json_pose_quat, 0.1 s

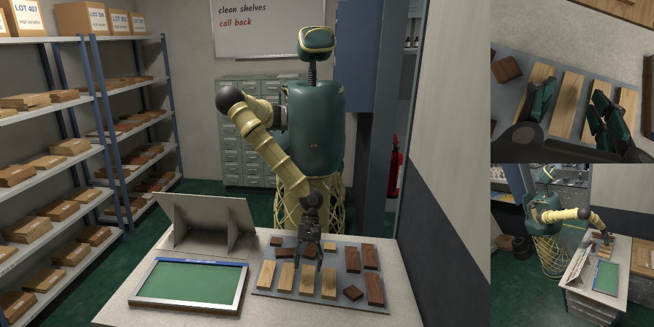R 813 -78 96, 42 -7 -90, -16 -99 0, 64. Base. Camera 1777 -174 860, -93 -10 -36, -9 99 -5
{"arm": {"position": [0.813, -0.078, 0.096], "rotation": [0.019, 0.972, -0.079, 0.219], "gripper": 0.064}, "base": [0.000, 0.000, 0.000]}

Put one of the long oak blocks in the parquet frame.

{"arm": {"position": [0.814, -0.079, 0.091]}, "base": [0.000, 0.000, -0.001]}
